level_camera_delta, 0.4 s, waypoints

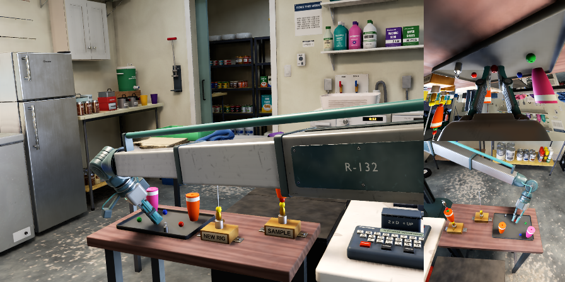R -190 418 1189, 48 82 32, -55 0 83, 14. Camera 1229, -1 16 99, 100 5 0

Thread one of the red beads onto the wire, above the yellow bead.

R546418474500500500496
